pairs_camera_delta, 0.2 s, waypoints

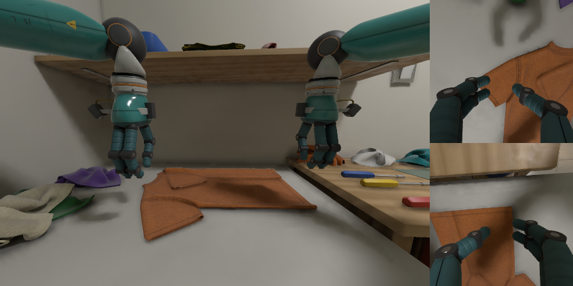R 235 38 354, 0 97 24, -6 24 -97, 35, tips 0 -26 145, 12 26 146, -12 26 147. L -162 49 312, 0 97 23, 4 -23 97, 35, tips 0 26 145, 12 -26 147, -12 -26 146. Base. Head 0 9. Camera 977, 0 -99 -15

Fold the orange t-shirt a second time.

R: position x=-3 y=+13 z=+2 rotation rx=-0.8 ry=-0.2 rz=-0.1 grip=+1 thumb thumb_x=+0 thumb_y=-1 thumb_z=+0 index index_x=+0 index_y=+1 index_z=+0 middle middle_x=+0 middle_y=+1 middle_z=+0 | L: position x=+14 y=+15 z=-14 rotation rx=-1.5 ry=+0.0 rz=+0.0 grip=+1 thumb thumb_x=+0 thumb_y=+1 thumb_z=+0 index index_x=+0 index_y=+0 index_z=+0 middle middle_x=+0 middle_y=-1 middle_z=+0 | base forward=+0 left=+0 turn_left=+0.0
